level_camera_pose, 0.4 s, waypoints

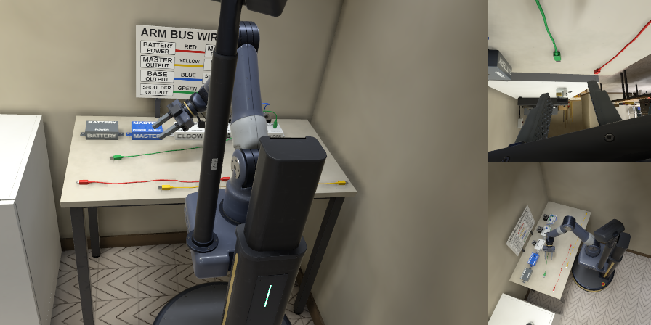R -193 788 1293, -74 59 -33, 54 22 -82, 46. Base. Camera 911, 8 56 82, 99 -15 0
R452697573426559467554522418046 B500500500

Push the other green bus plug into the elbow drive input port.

R420716569424556466541500409046
